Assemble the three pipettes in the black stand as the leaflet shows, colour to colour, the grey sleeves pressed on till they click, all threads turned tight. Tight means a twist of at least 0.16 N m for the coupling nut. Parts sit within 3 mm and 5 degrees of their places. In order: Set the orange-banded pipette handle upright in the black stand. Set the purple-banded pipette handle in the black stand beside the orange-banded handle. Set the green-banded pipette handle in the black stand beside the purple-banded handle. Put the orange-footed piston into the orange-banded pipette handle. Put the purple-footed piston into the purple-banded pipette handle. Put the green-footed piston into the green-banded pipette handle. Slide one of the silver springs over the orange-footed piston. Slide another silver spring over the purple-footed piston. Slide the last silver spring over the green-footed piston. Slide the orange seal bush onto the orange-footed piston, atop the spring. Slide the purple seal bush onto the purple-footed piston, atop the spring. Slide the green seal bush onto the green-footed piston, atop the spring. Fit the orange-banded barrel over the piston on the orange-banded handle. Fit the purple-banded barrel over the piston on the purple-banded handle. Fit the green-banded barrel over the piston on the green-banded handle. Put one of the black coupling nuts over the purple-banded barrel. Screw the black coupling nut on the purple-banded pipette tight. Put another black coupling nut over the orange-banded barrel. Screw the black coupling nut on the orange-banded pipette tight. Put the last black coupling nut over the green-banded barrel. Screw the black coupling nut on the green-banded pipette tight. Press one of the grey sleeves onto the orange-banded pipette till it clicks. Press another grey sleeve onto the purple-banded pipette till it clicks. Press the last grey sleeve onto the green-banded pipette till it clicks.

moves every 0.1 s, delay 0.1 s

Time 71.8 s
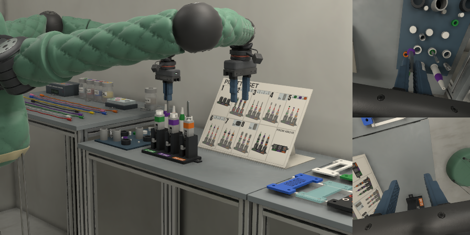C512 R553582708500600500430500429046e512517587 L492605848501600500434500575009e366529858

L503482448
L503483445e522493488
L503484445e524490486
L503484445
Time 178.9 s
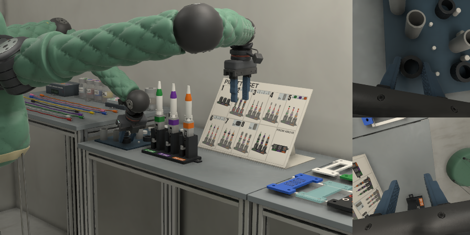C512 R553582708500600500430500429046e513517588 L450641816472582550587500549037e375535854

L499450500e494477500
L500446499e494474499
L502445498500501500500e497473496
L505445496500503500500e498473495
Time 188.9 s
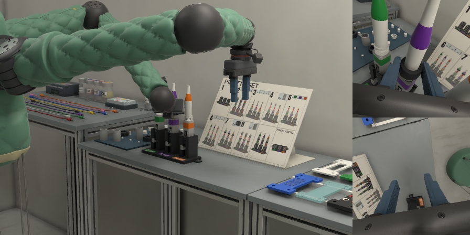C512 R553582708500600500430500429046e513517588 L499606783523537590597500475037e417515814

L501499500499540500500e473472522
L501499500499546500500
L501499499500547500500
L501499498500547500500e455482536
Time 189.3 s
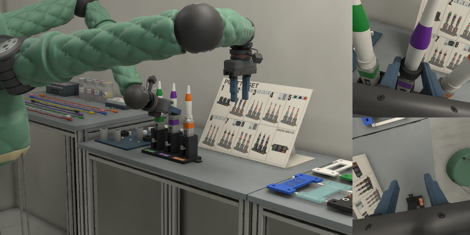C512 R552582708500600500430500429046e513517588 L500606783566537566571499430037e407505822

L500499497500546500500
L499499497501537501500e456508539
L498499498501524501500e466521534
L498499499500512500500
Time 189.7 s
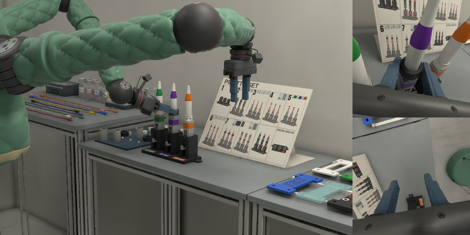C512 R552582708500600500430500429046e513517588 L501606782591537520522500402037e387501838

L498499500500505500500
hold
hold
L498499500500500500510
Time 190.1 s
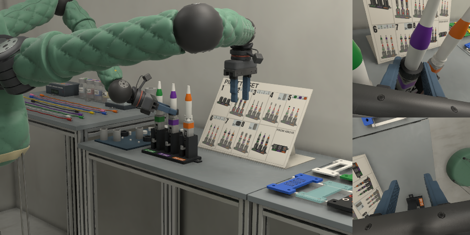C512 R553582708500600501430500429046e513517588 L500606782592537514515500401037e381504843

L498499501500500500508
hold
hold
L499498500500499500500
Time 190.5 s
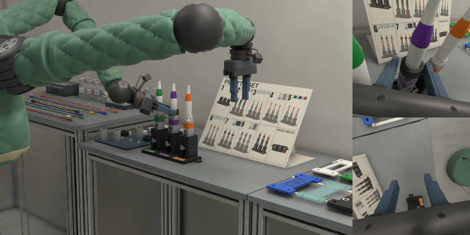C512 R553582709500600500430500429046e513517588 L500606782592537514515500401045e381504843

L500498500500492500500e510513498
L500498500500484500500e517522497
L499499502500471500500
L498499503500460500500
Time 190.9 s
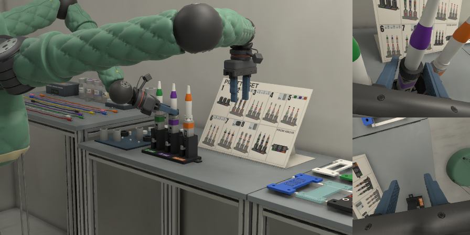C512 R553582708500600500430500429046e513517588 L501606783586537534537500407045e388510841

L497499502500454500500
L496499501500452500500e556528457
L495499501501452500500e552527456
L494498501501455500500e547521454
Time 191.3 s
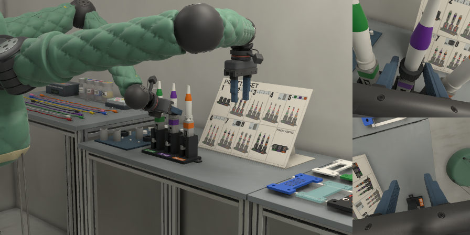C512 R553583708500600500430500429046e513517588 L500606783553538576582500442045e404516830

L494498500501464500500e536510460
L495497500500475499487e526501467
L497497500500487499500e515500480
hold
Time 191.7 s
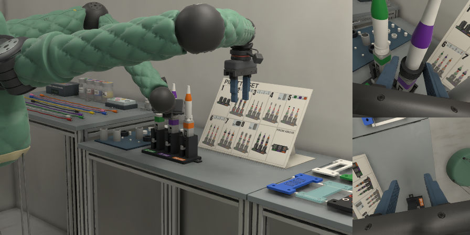C512 R553582709500600500430500429046e513517588 L499606783515537592599500484045e418519815

hold
L499499500500501500500
L499499500500507500494e501491495
L500499500500516500500
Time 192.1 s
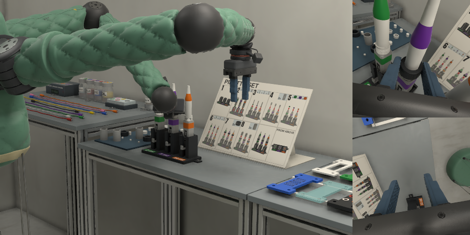C512 R553582708500600500430500429046e513517588 L499606783514537592599500484037e419519813

L501499500500529500500e485475510
L501499501500541500500
L501499500500546500500
L501499499500547500500e460478533
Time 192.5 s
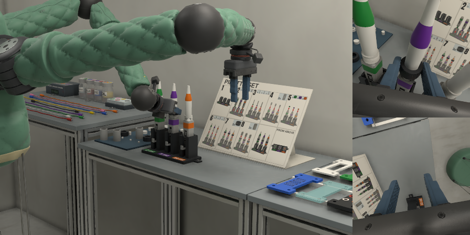C512 R552582708500600500430500429046e513517588 L500606783560537571576500435037e407504821

L501499498500546500500
L500499497500544500500
L499499497500537501500e457506538
L498499498501525501510e466519534
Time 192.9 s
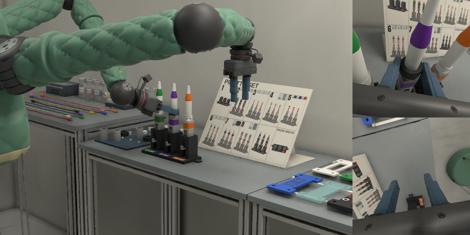C512 R553582709500600500430500429046e513517588 L501606782590537524526500403037e388499837

L498499499501513500508
L498499500500505500500
hold
L499499500500499500500
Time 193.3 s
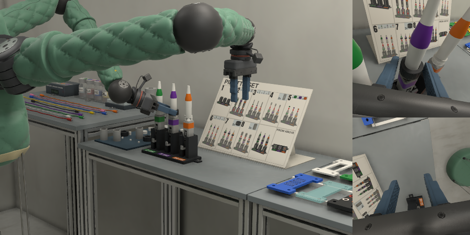C512 R553582708500600500430500429046e513517588 L500606782592537513514500401045e382503842

L499499501500492500500e509514499
L499498501500483500500e517523497
L499499502500471500500
L498498503500460499500
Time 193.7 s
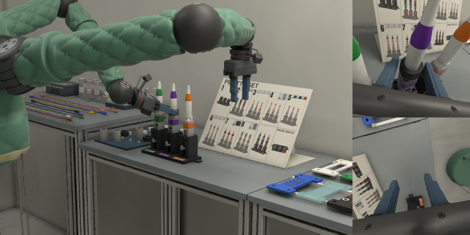C512 R552582709500600500430500429046e513517588 L500606783586538534537500407045e388508840

L497499502500455499500
L496499501500453500500e554526459
L495498501500452500500e552524455
L494497500501455500500e546521455
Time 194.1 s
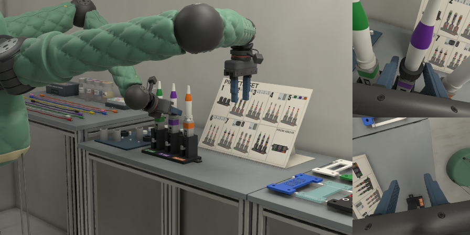C512 R553582708500600500430500429046e513517588 L500607783553538576582500443045e405515829

L494498500501465500500e535509460
L496497500500475500486e525500467
L497497500500487499500e515501480
L498498500
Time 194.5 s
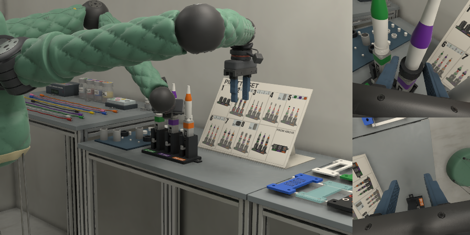C512 R553582708500600500430500429046e513517588 L499606783513537592599500486039e419517812

hold
L499499501500501500500
L499499500500507500500
L500499500500516500500
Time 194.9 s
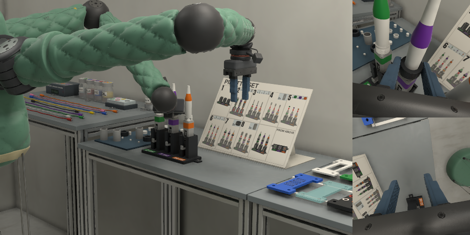C512 R553582708500600500430500429046e513517588 L499606783514537592599500485037e419517812

L501499501500530500500
L501499501500540500500e474472521
L501499500500546500500
L501499499500547500500
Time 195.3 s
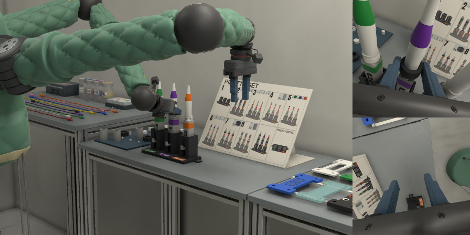C512 R552582708500600500430500429046e513517588 L500606783553537576582499443037e412508818

L501499498501548500500e454481537
L500499497501546500500
L499499498501536501500e458507537
L498499499501524501510e466521535
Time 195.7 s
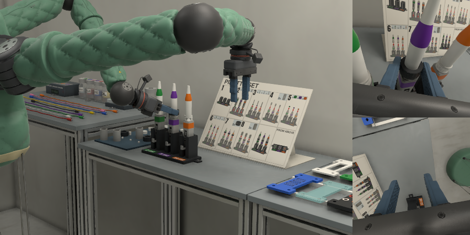C512 R552582709500600500430500429046e513517588 L500606782589537528531500405037e392499833

L498499499500513500507
L499499500500505500500
hold
L499498500501499500500
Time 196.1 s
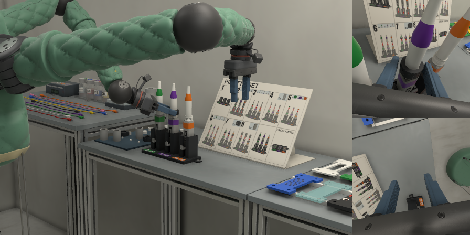C512 R553582708500600500430500429046e513517588 L500607782592537513515500401044e382504843

L498498500500493500500e508513499
L499498501500484500500e516522497
L499499503500471500500
L498499503500459500500
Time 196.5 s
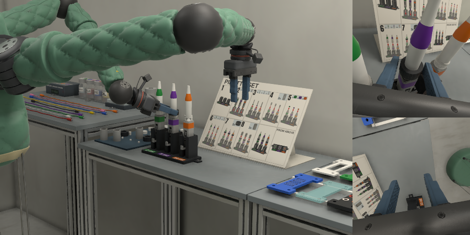C512 R552582708500600500430500429046e513517588 L500606782588537528530500405044e384507843

L498498502500454500500
L496499501500453500500e555528458
L495499501501452500500e552527456
L494498500501454500500e547521454
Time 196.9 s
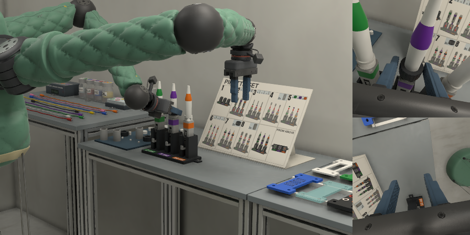C512 R553582708500600500430500429046e513517588 L500607783547538580586500449044e409518825

L494498500500464500500e536509459
L496497500500475499500e525501468
L497497500501487499500e515501480
hold
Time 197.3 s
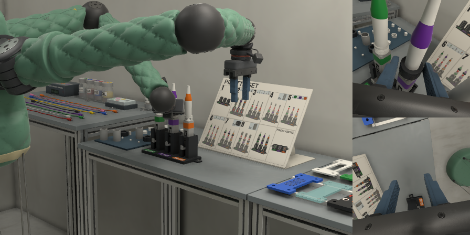C512 R553582709500600500430500429046e513517588 L499606783513537592599500486044e419518813

hold
hold
L499499500500500500487
hold
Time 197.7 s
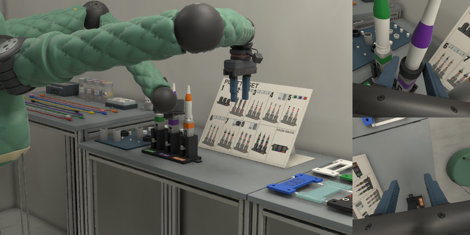C512 R553582708500600500430500429046e513517588 L499606783513537592599500486036e420518812

hold
hold
L498498500499501500495
L499498500499508500500
L499498500500516500500
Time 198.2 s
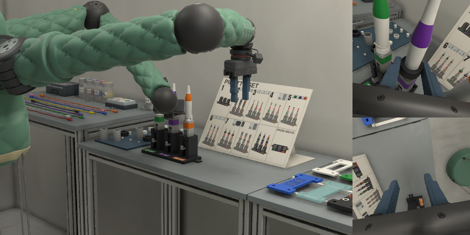C512 R553582708500600500430500429046e513517588 L499606783515537592599500484036e419517813

L500498501500529499500
L501498500500539500500
L501498500500546500500e466469526
L501499499500547500500
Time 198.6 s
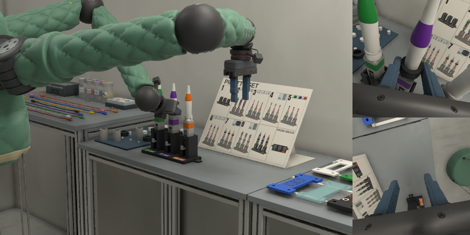C512 R553582708500600500430500429046e513517588 L500606783547537580586500450036e411509819

L501498498500547500500
L500499497500545500500
L499499498501536500500e456508540
L498499498501524500510e466520534
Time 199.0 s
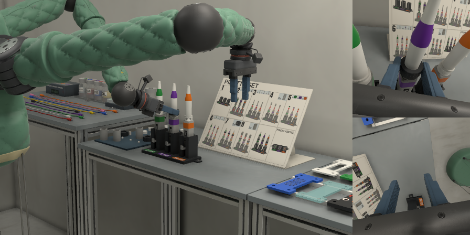C512 R552582709500600500430500429046e513517588 L500607782589537528530500405036e387501838

L498498499500513500508
hold
hold
L500499500501499500500e505507500
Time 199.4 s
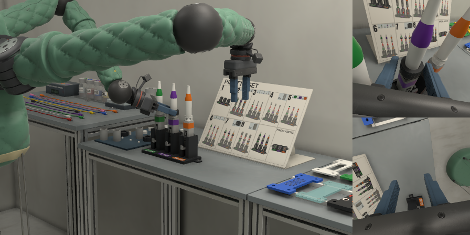C512 R553582708500600500430500429046e512517587 L500606782592537513514500401044e381504843

L499499501500492500500e509515500
L499499502500483500500e517522497
L498499503500471500500
L498499503500460500500
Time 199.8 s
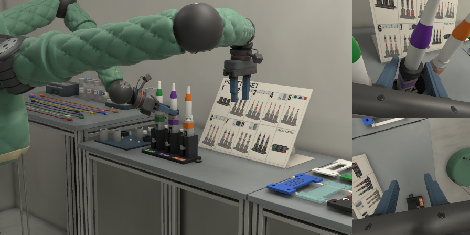C512 R553582708500600500430500429046e513517588 L500606782590537524525500403044e384508843

L498498501500453500500
L496499500500453500500e556527457
L495499501500453500500e552527455
L494498501501455499500e545521456
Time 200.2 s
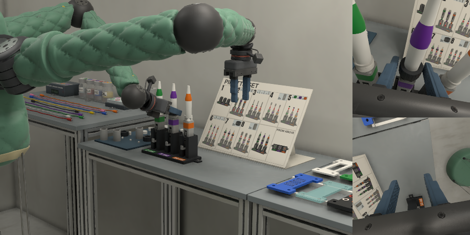C512 R553582708500600500430500429046e513517588 L500607783553538576582500443044e409519825

L494497501501464500500e535510461
L495497500500475500487e526501467
L497497500500487499500e515500480
hold
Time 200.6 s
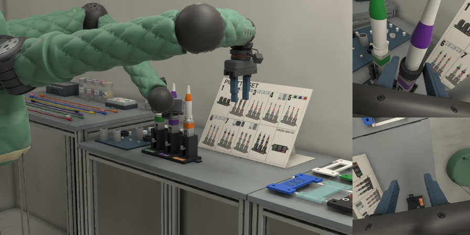C512 R553582709500600500430500429046e513517588 L499607784516538591598500482044e418519815

hold
L499498500500502500500
L499498500500508500494e501490495
L500498500500516500500
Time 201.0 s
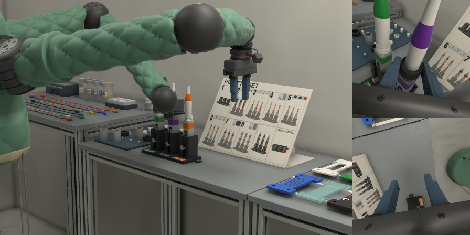C512 R553582708500600500430500429046e513517588 L499607783513537592599500486037e419519813

L501498500500529500500e485475510
L501499500500540499500
L501499499500546499500
L501498498500548500500e460474532
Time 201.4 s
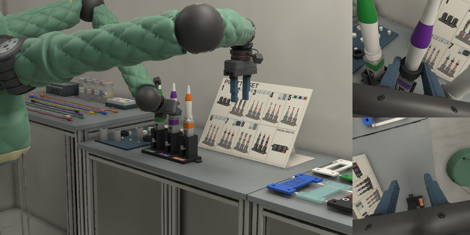C512 R553582708500600501430500429046e513517588 L500607783553537576582500443037e408504821

L501499498500548501500
L500499497500545501500
L498499497501535500500e458510539
L498499498501524500510e467520534
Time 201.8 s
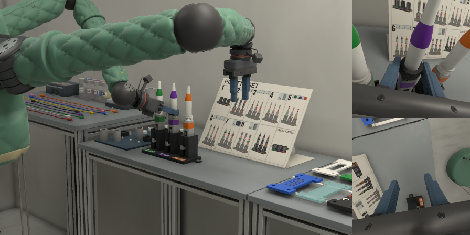C512 R552582708500600500430500429046e513517588 L501607782587537533536499407037e392498833

L498499499500512500507
L498499500500505501500
hold
L500498500500499500500e503508501
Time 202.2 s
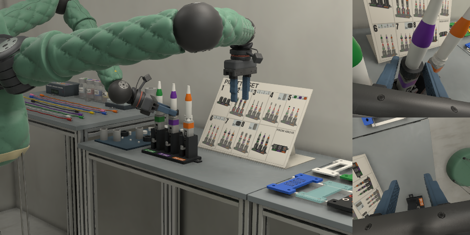C512 R553582708500600500430500429046e513517588 L500607782592538513514500401044e382502842

L499498501500492499500e508517501
L498499502500483499500e516523498
L499499502500471500500
L499499503500460500500
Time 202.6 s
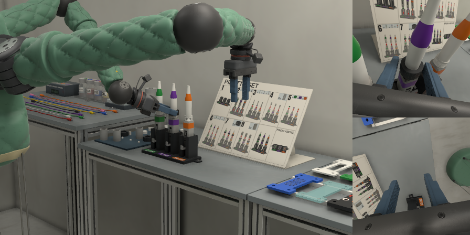C512 R552582709500600500430500429046e513517588 L500607782588537528530500405044e388508840

L498498501500454500500
L496499500500451500500e556529458
L495498502500452500500e551526456
L494498501501455500500e545521456
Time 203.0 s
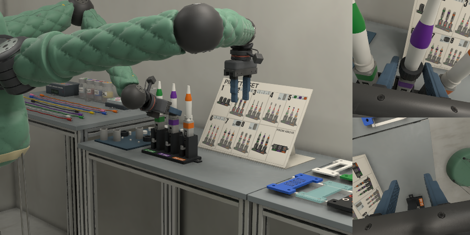C512 R553582708500600500430500429046e513517588 L500607783559538571577500436044e405515828

L494498500501465500500e535509460
L495497500501475499487e525502468
L497496501500487499500e514500481
L498498500
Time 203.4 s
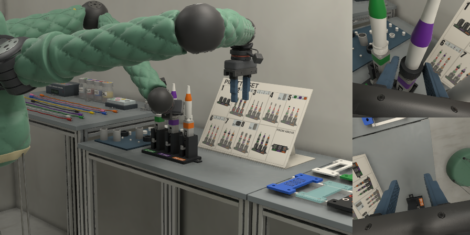C512 R553582709500600500430500429046e513517588 L499607783517537591598500482044e418518814

L498498500500499500500
hold
L499499500
L499499500500502500500
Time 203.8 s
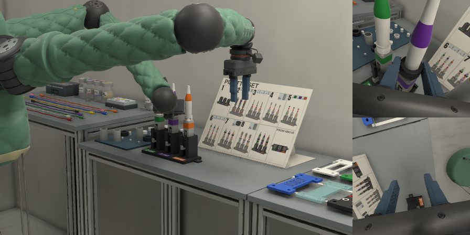C512 R552582708500600500430500429046e513517588 L499607783513537592599500486037e420518812

L499499500500508500500
L500499500500516500500
L501499501500529499500
L501499501500540499500e474472521
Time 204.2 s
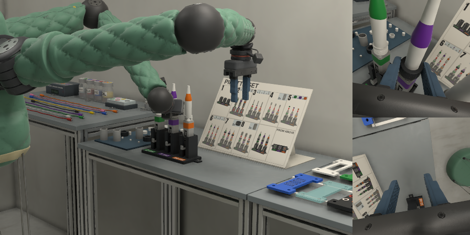C512 R553582708500600500430500429046e513517588 L499607783527537589595501470037e415512816

L501499500500546500500
L501499499500546500500
L501499498500546500500
L500499497500545501500
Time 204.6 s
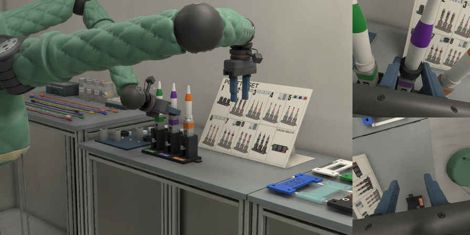C512 R552582708500600500430500429046e513517588 L500607783571537560565499424037e403502825

L499499497501536501500e458506537
L498499498501526501500e465518534
L498499499500513500500
hold
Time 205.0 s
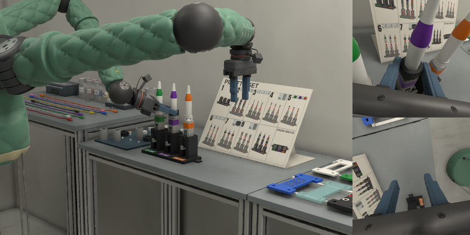C512 R553582708500600500430500429046e513517588 L500607782591537517518500402037e384502841

hold
hold
L498499501500500500510
L498499501500500500507
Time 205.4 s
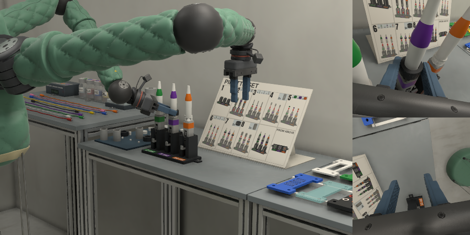C512 R553582708500600501430500429046e513517588 L500607782592537514515500401037e382504843

hold
hold
L499498500500499500500
L499498500500493500500e509514499
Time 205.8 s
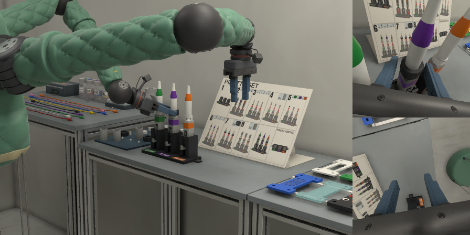C512 R553582709500600500430500429046e513517588 L500607782592537514515500401047e382504843

L499498501500484500500e516523497
L499499502500471500500
L498499502500460500500
L498498501500455500500
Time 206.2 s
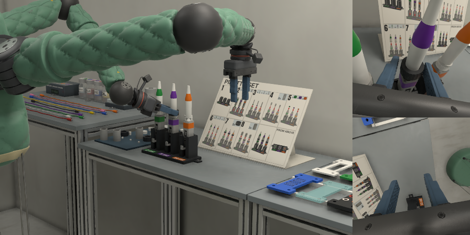C512 R552582708500600500430500429046e513517588 L500607783586537534537500407044e388509840

L496499501500452500500e555529459
L495498502501452500500e552528456
L494498501501455500500e545520456
L494498500500464500500e536509459
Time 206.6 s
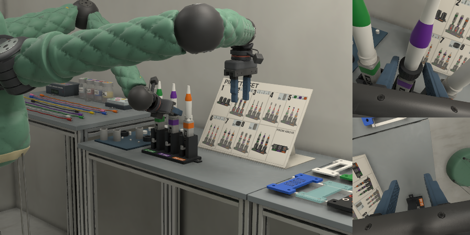C512 R553582708500600500430500429046e513517588 L500607783547538580586500449044e409518825

L496497500500476499487e526500466
L497497500501487499500e515501480
hold
hold
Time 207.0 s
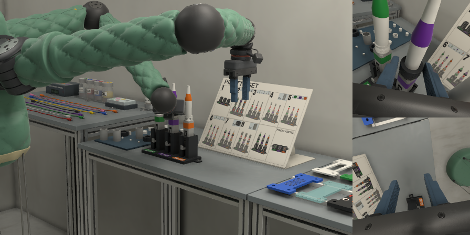C512 R553582708500600500430500429046e513517588 L499607783513537592599500485043e419518813

hold
hold
L499498500500501500500
L499498500500508500500
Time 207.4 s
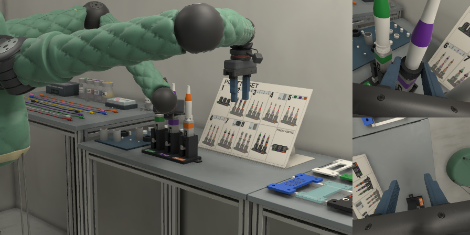C512 R553582708500600500430500429046e513517588 L499607783513537592599500486036e420518813

L500498500500517500500
L501499501500529500500
L501499501500540499500e474472521
L501499500500546499500
